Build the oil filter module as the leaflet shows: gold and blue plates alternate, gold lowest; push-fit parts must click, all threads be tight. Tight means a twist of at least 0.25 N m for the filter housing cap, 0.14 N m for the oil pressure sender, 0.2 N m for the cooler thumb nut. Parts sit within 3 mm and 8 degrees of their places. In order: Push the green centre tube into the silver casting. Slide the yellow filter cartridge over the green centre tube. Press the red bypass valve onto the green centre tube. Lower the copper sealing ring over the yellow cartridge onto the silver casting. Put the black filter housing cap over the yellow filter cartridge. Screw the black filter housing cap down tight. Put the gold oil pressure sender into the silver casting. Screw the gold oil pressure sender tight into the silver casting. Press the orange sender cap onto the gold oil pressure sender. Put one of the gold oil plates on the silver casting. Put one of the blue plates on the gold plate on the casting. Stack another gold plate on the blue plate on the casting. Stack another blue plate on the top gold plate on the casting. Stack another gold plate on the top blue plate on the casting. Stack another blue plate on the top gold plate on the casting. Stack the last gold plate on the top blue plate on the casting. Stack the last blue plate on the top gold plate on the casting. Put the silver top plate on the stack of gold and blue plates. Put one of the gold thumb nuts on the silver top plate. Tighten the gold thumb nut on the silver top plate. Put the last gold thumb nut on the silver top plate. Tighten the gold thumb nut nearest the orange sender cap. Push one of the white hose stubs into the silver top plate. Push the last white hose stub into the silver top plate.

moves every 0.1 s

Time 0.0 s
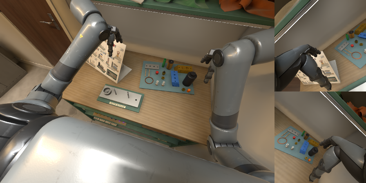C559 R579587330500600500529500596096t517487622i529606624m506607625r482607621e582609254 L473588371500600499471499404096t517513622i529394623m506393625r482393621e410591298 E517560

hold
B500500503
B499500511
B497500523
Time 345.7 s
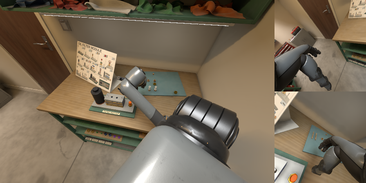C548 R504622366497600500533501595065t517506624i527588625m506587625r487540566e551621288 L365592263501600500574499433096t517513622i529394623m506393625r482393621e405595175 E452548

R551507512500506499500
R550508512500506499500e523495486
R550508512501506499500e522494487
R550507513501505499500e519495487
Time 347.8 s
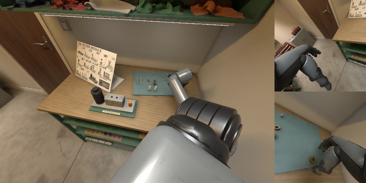C548 R578638384500600500558500581063t517507624i527586625m506586625r487540566e573614277 L365592263501600500574499433096t517513622i529394623m506393625r482393621e404595176 E452548

R496515501t500512500i499488500m500488500
R497516501t500511500i499488500m500488500
R498517500t500510500i499488500m500488500
R499516500t500509500i499489500m500489500
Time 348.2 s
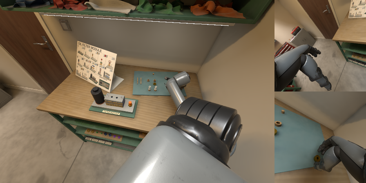C548 R577645384500600500558500581033t517521624i526570625m506570625r487540566e571615276 L365592263501600500574499433096t517513622i529394623m506393625r482393621e404595175 E452548

R500512500t500510500i499495500m500495500
R500507500t500502499i500498499m500498499
R500503500t501514496i499491498m500491497r500500498
Rt502524491i499485496m500486495r500500497
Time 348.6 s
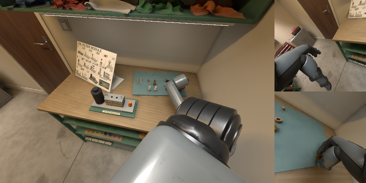C548 R576648384500600500558500582018t517529623i525563624m506564624r487540566e570616275 L365592263501600500574499433096t517513622i529394623m506393625r482393621e404595175 E452548

Rt503530487i499483494m500484493
Rt503526490i499487495m500486494r500500497
Rt502518494i499491497m500490496r500500497
Rt501513496i500494498m500492497
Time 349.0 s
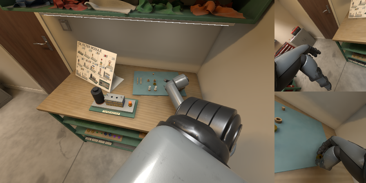C548 R576648384500600500558500582015t517530623i525561624m506563624r487541562e570616275 L365592263501600500574499433096t517513622i529394623m506393625r482393621e404595175 E452548

Rt501510497i500496498m500494497r500500497
Rt501508498i500497499m500495498
Rt501507498r500501497
hold
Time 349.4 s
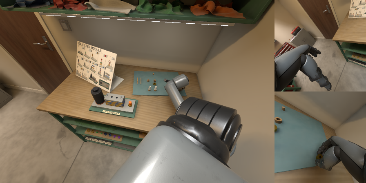C548 R576648384500600500558500582017t517529623i525562624m506563624r487541559e570616275 L365592263501600500574499433096t517513622i529394623m506393625r482393621e404595175 E452548

Rt501509498m500494498r500501498
Rt501511498i500495499r500501499
Rt501512497m500493498r500501499
R498494499t501513496i499493498m500492497
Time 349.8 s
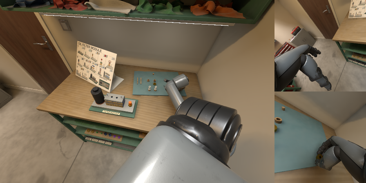C548 R577648384500600500558500582016t517529623i525561624m506563624r487542557e570616275 L365592263501600500574499433096t517513622i529394623m506393625r482393621e404595176 E452548

R494488498500499500500t501512497
R481483496500497500500t501511497i500494498m500493497
R467480493500495500500t501510498i500495499m500493498
R456481491500494500500t501509498i500496499m500494498e495502500
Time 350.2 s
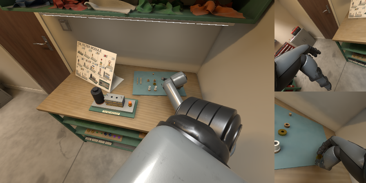C548 R568642383500600500555500584016t517529623i525561624m506563624r486542556e569616275 L365592263501600500574499433096t517513622i529394623m506393625r482393621e404595175 E452548

R450484489500494500500t501510498i500495499m500493498e493503501
R448486489500494500500
R447487489499493500500m500494498
R447488489499493500500t500508498i500497499m500495498
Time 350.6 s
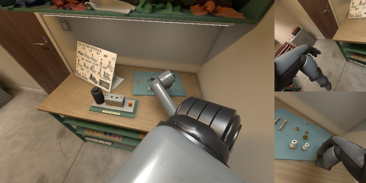C548 R546636378500600500546499589016t517528623i525561625m506562625r486542556e565618276 L365592263501600500574499433096t517513622i529394623m506393625r482393621e404595175 E452548

R448488489500493500500t500506498i500498499m500496498
R448488489500493501500t500505499
R448488488499494501500t500504499i500499500m500497499r500500501e485504515
R448488488499494500500t501507499i500498500m500496499
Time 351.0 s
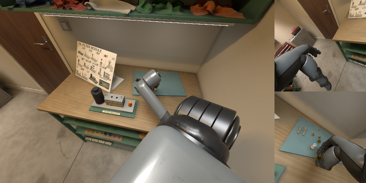C548 R526631374500600501538499592017t517528623i525561624m506562624r486542556e558620281 L365592263501600500574499433096t517513622i529394623m506393625r482393621e404595175 E452548

R448488489500493500500t501509498i500497499m500495498
R448488489500493500500
R448488489499494500500t500506498m500496498r500500499
R447488489499494501500t500505499i500498500
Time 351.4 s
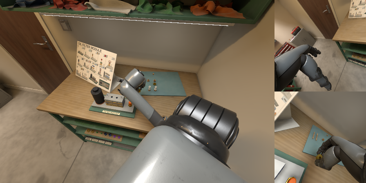C548 R501625368501600500529499596017t517528623i525561624m506562625r486543557e548622288 L365592263501600500574499433096t517513622i529394623m506393625r482393621e404595175 E452548

R447487489500493501500t500506499
R448487488500493500500t501510498i500497499m500495498e471498518
R448488488499493500500t501509498e469496518
R448488489499494501500t500507499m500496499e466495516
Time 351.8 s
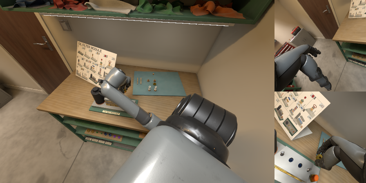C548 R478620363501600500519500598017t517528623i525561624m506562624r486542556e535621296 L365592263501600500574499433096t517513622i529394623m506393625r482393621e404595175 E452548

R449489489500494501500t500506499
R453492490500494500500i500498500
R459496491500495500500t500505499r500500501
R471502493500496501500t500504499i500499500m500497499
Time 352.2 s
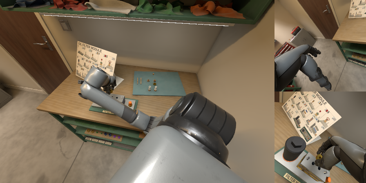C548 R458617359501600500511500599017t517528624i525561625m506562625r486542557e521619301 L365592263501600500574499433096t517513622i529394623m506393625r482393621e405595175 E452548

R483507496500497501500t500503499r500499502
R493507499t500502499i500500499r500499503
Rt500501499m500498499r500499504
Rt500503500
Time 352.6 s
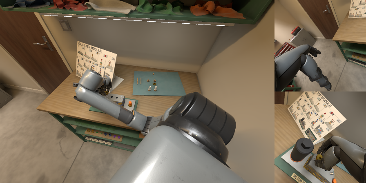C548 R453619358500600500508500600019t517527623i525561624m506562625r487541560e519619300 L365592263501600500574499433096t517513622i529394623m506393625r482393621e404595175 E452548

Rt501506499i500498500m500497499
Rt501510498i500497500m500495498r500500499
Rt501511497i500496499r500501497
R500501500t501509498i500496499m500494498
